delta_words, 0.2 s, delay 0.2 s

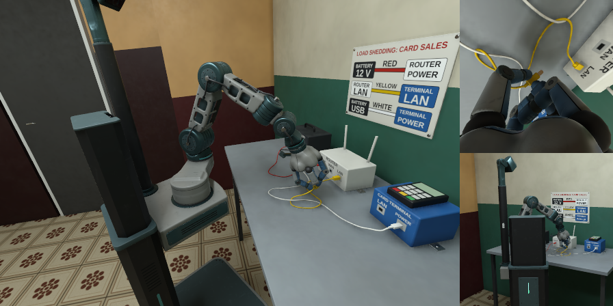R 280 426 649, 45 89 -5, 88 -45 -17, 5, tips 0 -24 158, -22 0 96, 0 -1 149, 16 0 128. Base. Camera 497, -4 39 92, 99 10 0

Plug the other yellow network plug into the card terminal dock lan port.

R right 26 down 2 near 46 tipnear 7 cw 11 tipright 13 close 5t500520490i499500501m500487491r503500497 B500500500
